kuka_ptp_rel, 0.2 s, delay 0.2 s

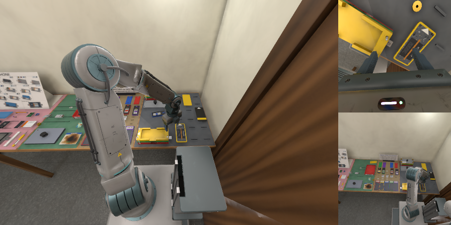R joints 69 27 -54 126 33 43 -93, -104 -355 115, 0 -1 -100, -80 -60 0, 78. Torso joints 545. Base. Head -91 47. Camera -78 70 704, -1 -68 -74, -100 2 0

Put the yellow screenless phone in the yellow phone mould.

PTP_REL {A1 3.85, A2 4.65, A3 0.51, A4 -2.31, A5 4.94, A6 0.87, A7 7.02}
